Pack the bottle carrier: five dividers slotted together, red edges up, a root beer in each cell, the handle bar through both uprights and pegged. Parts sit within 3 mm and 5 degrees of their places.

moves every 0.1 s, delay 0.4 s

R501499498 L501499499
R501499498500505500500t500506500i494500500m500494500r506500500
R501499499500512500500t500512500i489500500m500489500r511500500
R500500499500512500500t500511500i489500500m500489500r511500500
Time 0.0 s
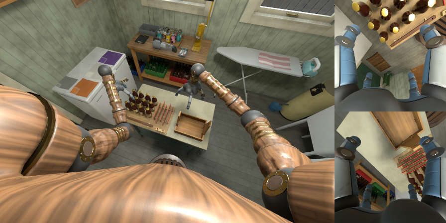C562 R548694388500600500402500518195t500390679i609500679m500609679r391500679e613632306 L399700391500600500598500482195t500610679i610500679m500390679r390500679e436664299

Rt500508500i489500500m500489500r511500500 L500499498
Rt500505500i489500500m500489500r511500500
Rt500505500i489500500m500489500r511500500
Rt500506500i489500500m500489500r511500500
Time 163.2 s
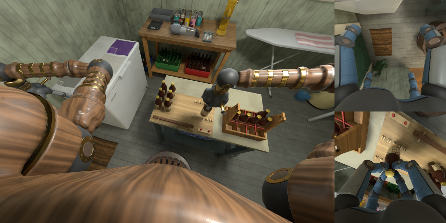C562 R574654345512598517416500555019t500482678i519500679m501521679r479500678e658554295 L316658343500600499589500546195t500610679i610500679m500390679r390500679e418599357

R545490468500490500500e509475429
R546492471500491500500e503476432
R549495477499494500500e499479439
R552497484499496500500i464500474m498463474r536499476e496482447
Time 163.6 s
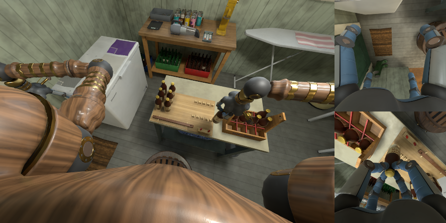C562 R596650328508598518407500537019t500482678i519500679m501521679r479500678e672541257 L316658343500600499589500546195t500610679i610500679m500390679r390500679e418599358

R553498489e494486458
R554499493e494490466
R555500494e494492473
R554500493e495496476
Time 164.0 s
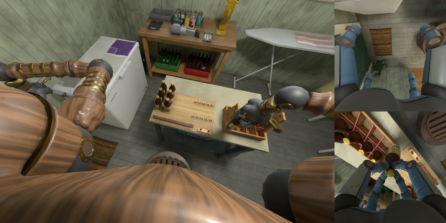C562 R617648318505598518403500526019t500482678i519500679m501521679r479500678e672532229 L316658344500600499589500546195t500610679i610500679m500390679r390500679e418599358

R553500492501500499500e495499480
R553501492e496500484
R552503493e498504488
R548506494e501510493
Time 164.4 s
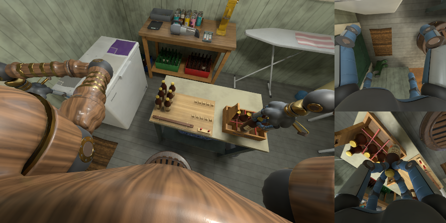C562 R642648315504598518403500525019t500482678i519500679m501521679r479500678e670529214 L316658344500600499589500546195t500610679i610500679m500390679r390500679e418599358

R531512496e503513498
R513515498e504512503
R502509499
hold
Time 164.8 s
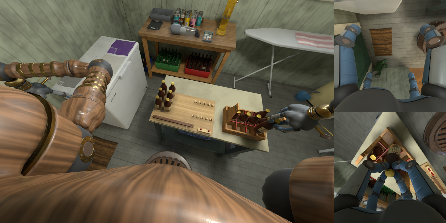C562 R665650313505598518403500524019t500482678i519500679m501521679r480500678e669531208 L316658344500600499589500546195t500610679i610500679m500390679r390500679e418599358

hold
hold
hold
R500498499
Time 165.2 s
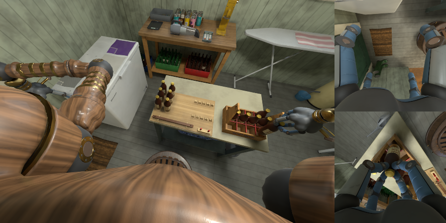C562 R671656312505598519403500524019t500482678i519500679m501521679r480500678e669535208 L316658344500600499589500546195t500610679i610500679m500390679r390500679e418599358

R501501500i464501474m497463474r535498476
R503506501501500500500
R503512501
R501517500
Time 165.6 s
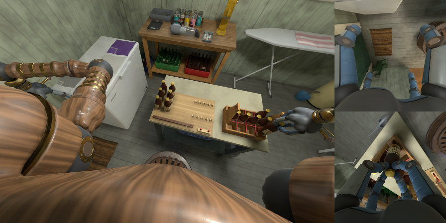C562 R671656312505598519403501525019t500482678i519500679m501521679r480500678e669535208 L316658344500600499589500546195t500610679i610500679m500390679r390500679e418599358

R499519499
R499519498e504515506
R499519499501500500500e504515507
R499519499e503515505
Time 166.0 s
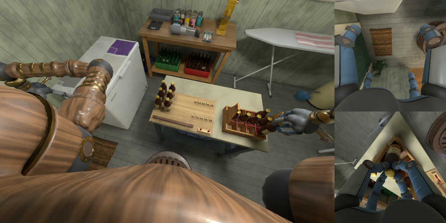C562 R673662313505598519403500524019t500482678i519501679m500521679r479500678e671540209 L316658344500600499589500546195t500610679i610500679m500390679r390500679e418599358

R499518499e503515507
R499515499
R499509499
R499504498
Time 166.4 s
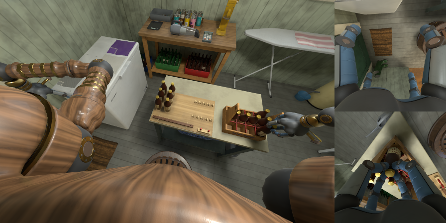C562 R673672313505598520403500524019t500482678i519501679m500521679r479500679e672547210 L316658344500600499589500546195t500610679i610500679m500390679r390500679e418599358

hold
hold
hold
R500501499t500513493i481500489m499480489r519499490
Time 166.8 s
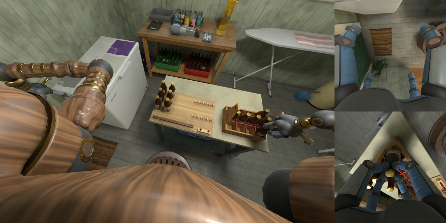C562 R673677313505598520403500524019t500482678i519501678m500521679r479500678e673551211 L316658344500600499589500546195t500610679i610500679m500390679r390500679e418599358

Rt500499500i499500500m500499500r501500500
Ri501500500m500501500r499500500
Rt500499500i501500500m500501500r499500500
Rt500499499i502500499m500501499r499500499
Rt500498499i502500499m500502499r498500499
Rt500490499i509500499m500508499r492500499
Rt500490501i510500501m500510500r491500500
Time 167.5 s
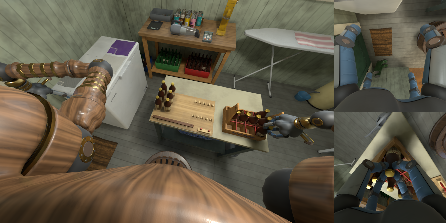C562 R673677313505598520403500525023t500480679i521501679m500523679r477500679e673551211 L316658344500600499589500546195t500610679i610500679m500390679r390500679e418599358

Rt500493501i507500501m500507501r495500501
Rm500502501
Rm500499500
hold
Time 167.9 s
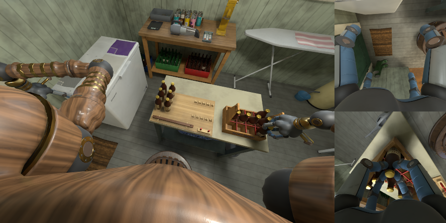C562 R673677313505598520403500525034t500474678i526501678m500527678r473500678e673551211 L316658344500600499589500546195t500610679i610500679m500390679r390500679e418599358

R499498499
hold
R499492497
R498481496
R490471500500502501500
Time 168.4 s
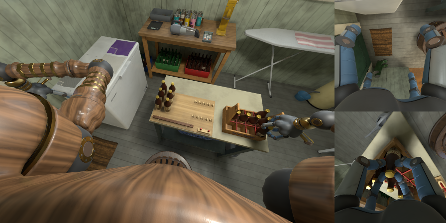C562 R673677313505598520403500525042t500469679i530501679m500531679r469500679e673551211 L316658344500600499589500546195t500610679i610500679m500390679r390500679e418599358

R476465509499504501500e499476510
R466465517498505501500e501476521
R461469523498505502500e502481528
R459472524499506502500i500499500e502485531
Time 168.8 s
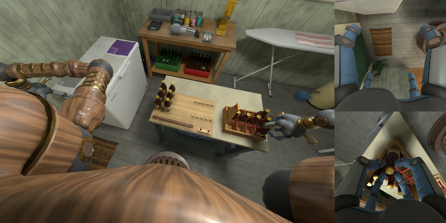C562 R671670313505598520403499526042t500469679i530501679m500531679r469500679e672546209 L316658344500600499589500546195t500610679i610500679m500390679r390500679e418599358

R459473524499506502500e502488532
R458475525498506502500e502489537
R457479525498506502500e501492542
R455485527499506502500e500496546
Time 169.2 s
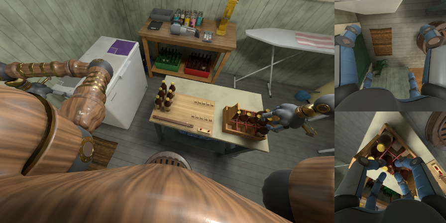C562 R655655321505598517406498534042t500469679i530500679m500531679r469500679e672536219 L316658344500600499589500546195t500610679i610500679m500390679r390500679e418599358

R454493528499506502500e500501550
R454498528499506502500e498505553
R453501528499506502500
R453503527499506502500
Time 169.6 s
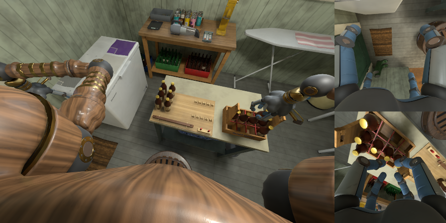C562 R635646333504599515410497543042t500469679i530500679m500531679r469500679e672532237 L316658344500600499589500546195t500610679i610500679m500390679r390500679e418599358

R453503527499506501500e490511556
R454504527498506501500e485511559
R453505527499506501500e482512557
R454506527499506501500e479513555
